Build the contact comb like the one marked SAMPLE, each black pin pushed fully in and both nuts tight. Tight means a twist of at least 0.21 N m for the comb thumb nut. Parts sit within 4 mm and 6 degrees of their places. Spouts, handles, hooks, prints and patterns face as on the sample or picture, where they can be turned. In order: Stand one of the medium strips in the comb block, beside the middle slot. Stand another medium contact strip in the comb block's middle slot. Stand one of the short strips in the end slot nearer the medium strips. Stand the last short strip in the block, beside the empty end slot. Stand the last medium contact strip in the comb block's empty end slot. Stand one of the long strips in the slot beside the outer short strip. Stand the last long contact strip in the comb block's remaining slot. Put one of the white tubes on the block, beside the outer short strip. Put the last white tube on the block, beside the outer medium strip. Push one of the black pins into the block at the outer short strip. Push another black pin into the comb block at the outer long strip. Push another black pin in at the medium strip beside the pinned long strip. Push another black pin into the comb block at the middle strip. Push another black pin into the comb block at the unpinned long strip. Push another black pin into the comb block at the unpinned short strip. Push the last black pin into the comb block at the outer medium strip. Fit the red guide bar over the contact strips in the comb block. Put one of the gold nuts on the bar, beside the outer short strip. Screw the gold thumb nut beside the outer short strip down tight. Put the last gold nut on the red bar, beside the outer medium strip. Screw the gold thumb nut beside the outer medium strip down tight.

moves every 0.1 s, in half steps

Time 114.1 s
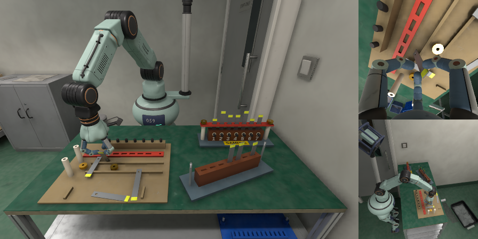C528 R421602380501599514501514401020t500483632i517508632m484508633e439492441

hold
hold
R512482498t500501499i496499497m504499497
R530466495498496502500t500502499i495498497m506498497
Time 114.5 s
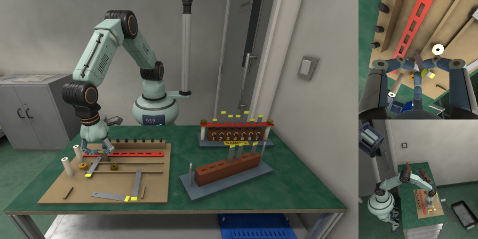C528 R421601380501599514501514401020t500483632i517508632m484508633e439491442

R557466490494490503500t500502499
R581472487492488501500
R595474484488488500500i494499497
R597476486486488500500
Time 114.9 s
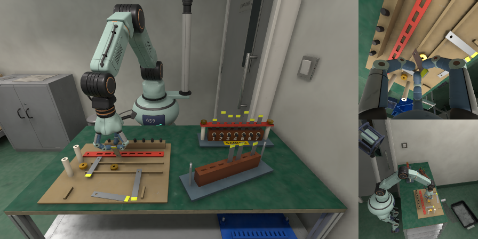C528 R438594377498600508509508401018t500485631i517507632m484507632e448486445

R599474486486490498500
R601476485485490496500
R601478485483490495500
R599478484483490495500
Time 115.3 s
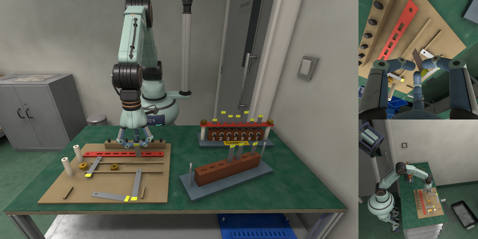C528 R460589374500600496517496402018t500485631i517507632m484507632e457481450

R597478486485490494500
R599478484483492495500
R601478485483492495500
R599480486483492493500
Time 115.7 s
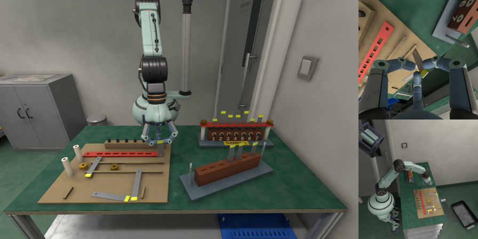C528 R482584370503599484523483404018t500485631i517507632m484507632e465478454

R599480484485492492500
R599480484487492492500
R601482483488490492500
R599486484490488491500
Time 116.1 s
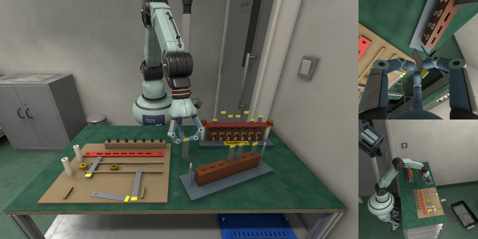C528 R504580366510596474528472408018t500485631i517507632m484507632e473479455

R598490482487490494500
R588496483486492498500
R565512489488494500500
R539528493492498499500
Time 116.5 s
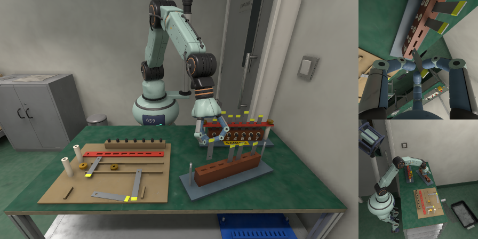C528 R523580363513593466533464413018t500485631i517507632m484507632e480482453

R518520497
R504508499
hold
hold
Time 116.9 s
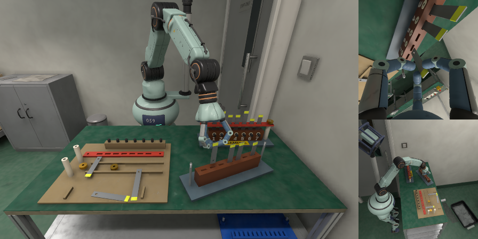C528 R525582362513593465533462414018t500485631i517507632m484507632e482484452

hold
R500500500
R500504502498498500500
R502508502496498501500
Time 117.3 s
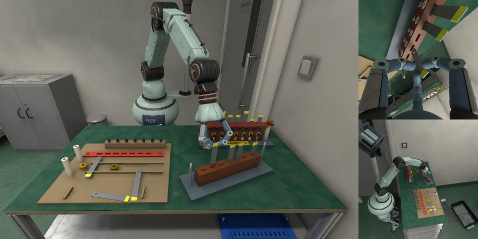C528 R525583362514592464534461414018t500485631i517507632m484507632e482484453

R502510502496498501500
R502512502496498501500
R500510500
R500506500
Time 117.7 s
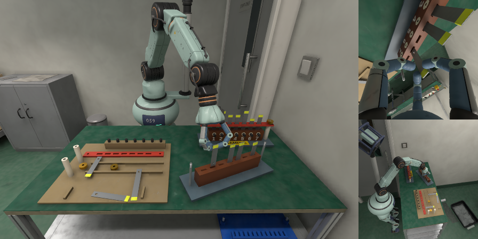C528 R525585362514591462535460415018t500485631i517507632m484507632e482484453

R500508500
R500510502
R500510502
R500510500
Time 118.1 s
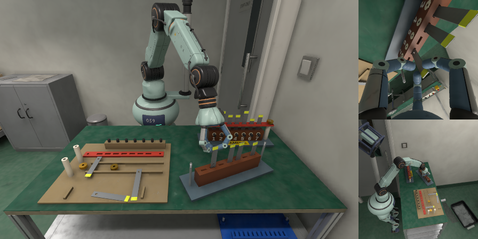C528 R525587363514591462535460415018t500485631i517507632m484507632e483485452

R500510500
R500510500
R500510500
R500510500
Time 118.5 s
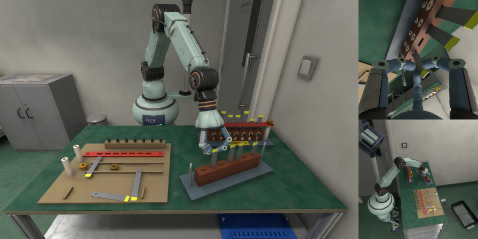C528 R525589362514591462535460415018t500485631i517507632m484507632e483486451

R498510500
R498510500
R500510500
R500510500
